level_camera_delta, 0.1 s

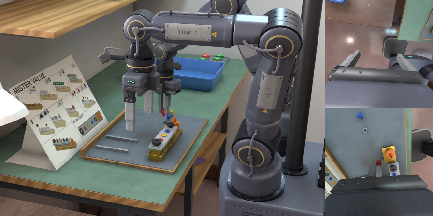R 19 719 1833, 0 100 0, 88 0 -47, 13. L -45 496 1214, 0 100 0, 31 0 95, 110. Base. Camera 1630, 1 36 93, 100 -2 0

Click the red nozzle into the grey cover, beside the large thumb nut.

R494495440500500500487 L500500500500500500500 B500500500
